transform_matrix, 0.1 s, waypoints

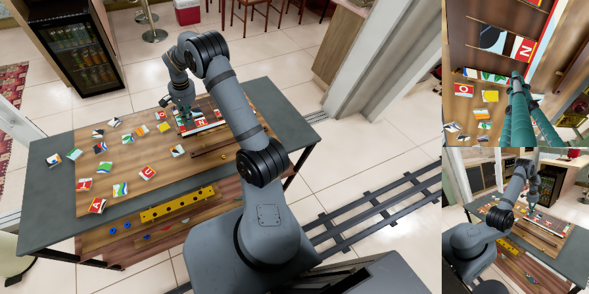R 640 30 68, 1 -1 -100, -50 -86 0, 3. Base. Camera 6 141 766, 52 -22 -82, -39 -92 0
matrix: 0.864 -0.504 0.008 0.640 -0.504 -0.864 -0.005 0.030 0.010 0.000 -1.000 0.068; gripper: 0.003
base: 0.000 0.000 0.000

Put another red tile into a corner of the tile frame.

matrix: 0.867 -0.498 0.007 0.638 -0.498 -0.867 0.001 0.030 0.006 -0.005 -1.000 0.063; gripper: 0.007
